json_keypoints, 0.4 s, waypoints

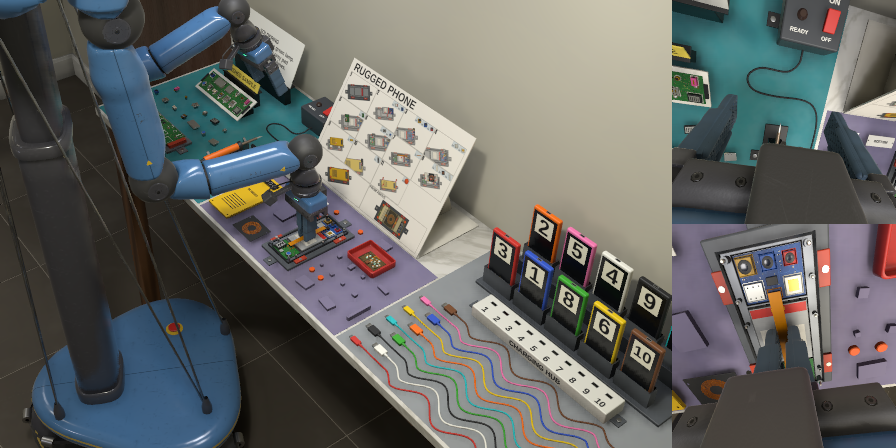R 424 -160 832, 0 0 -100, 45 -89 0, 10. L 402 269 967, 34 6 -94, 45 -89 11, 94. Base. Camera 189 -1775 2235, 14 75 -65, 98 -18 0
{"right": {"points": [423.9, -159.5, 952.2, 417.0, -146.5, 832.2, 430.4, -173.1, 832.2]}, "left": {"points": [361.4, 262.2, 1080.2, 427.2, 218.4, 973.5, 376.1, 319.6, 961.3]}, "base": [0.0, 0.0, 0.000]}

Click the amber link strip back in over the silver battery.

{"right": {"points": [423.8, -158.7, 947.3, 419.1, -150.1, 827.3, 428.2, -167.9, 827.3]}, "left": {"points": [361.2, 262.4, 1080.2, 427.1, 218.5, 973.5, 376.0, 319.7, 961.3]}, "base": [-0.1, 0.1, 0.000]}
